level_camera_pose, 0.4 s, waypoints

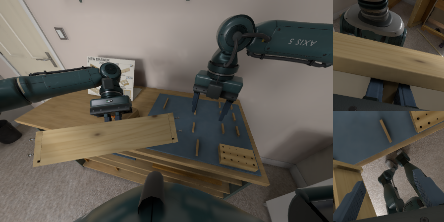R 131 248 268, -3 100 -5, 89 0 -46, 75. L -155 283 196, 16 56 -81, -98 2 -18, 14. Base. Head -5 42. Camera 549, 0 67 74, 100 0 0
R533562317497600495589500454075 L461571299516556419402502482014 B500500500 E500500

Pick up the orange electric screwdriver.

R532562317497600495589500454075 L461570299516557419402502482000 B503553500 E499500
